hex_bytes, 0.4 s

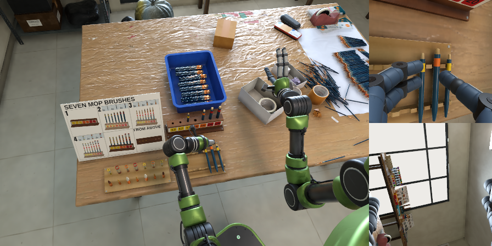R 393 752 763, -17 -26 95, 4 -97 -25, 126, tips 0 -75 146, 12 74 147, -12 74 147. L 127 1057 523, 32 88 36, 91 -39 12, 20, tips 0 19 145, 12 -17 146, -12 -18 147. Base. Camera 1912, 3 85 52, 100 -3 0

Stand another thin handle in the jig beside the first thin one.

8008008008008008000008008008008008008008008008007147668A473A584782D7C800800800800800800800800800800800800
